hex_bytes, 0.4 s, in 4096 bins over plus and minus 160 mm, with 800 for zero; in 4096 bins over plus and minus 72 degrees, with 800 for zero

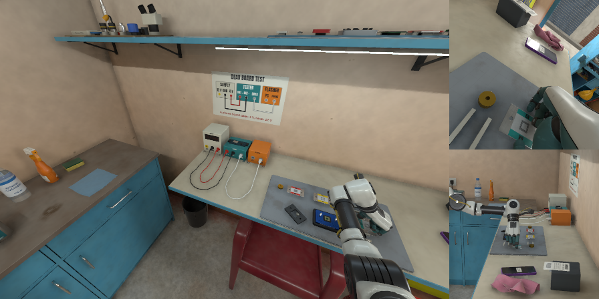R 576 647 395, 2 100 9, 91 1 -41, 31, tips 16 15 109, 15 79 110, 6 43 74, -10 40 66, -22 39 59. Base. Camera 653, 0 56 83, 100 0 0

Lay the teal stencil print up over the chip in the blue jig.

7FD7FD834800800800DF180B82B7F48077E37F9800800800800800800800800800800800800
